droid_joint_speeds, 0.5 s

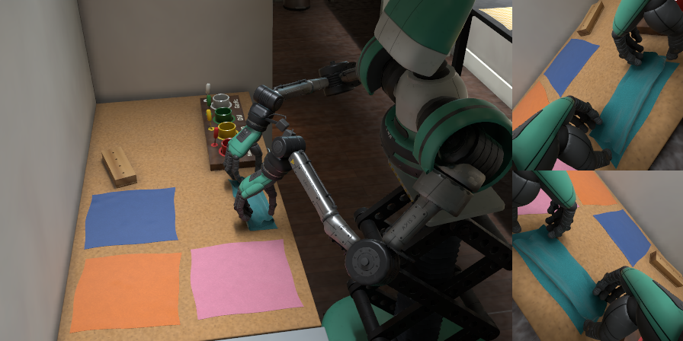R joints 28 58 -28 125 51 -77 25, 444 -212 842, -14 -5 -99, 93 34 -15, 42, tips 15 18 124, 21 75 126, 4 75 125, -13 76 122, -27 78 109. L joints 48 15 -56 112 24 -97 43, 437 -39 842, -14 6 -99, -93 34 16, 41, tips 15 -19 125, 21 -75 126, 4 -75 125, -12 -75 122, -28 -78 109. Torso joints 222. Base. Camera 603 1130 1763, -11 -82 -56, -99 14 -1

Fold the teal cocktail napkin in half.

[0.09, -0.07, -0.07, -0.10, 0.05, -0.16, -0.04, 0.57, 0.000, 0.000, 0.000, 0.000, 0.000, 0.000, 0.000, 0.000, 0.000, 0.000, 0.000, 0.000, 0.000, 0.000, 0.000, 0.04, -0.07, 0.03, -0.17, 0.12, -0.09, -0.05, 0.57, 0.000, 0.000, 0.000, 0.000, 0.000, 0.000, 0.000, 0.000, 0.000, 0.000, 0.000, 0.000, 0.000, 0.000, 0.000, 0.000, 0.000, 0.000, 0.000]
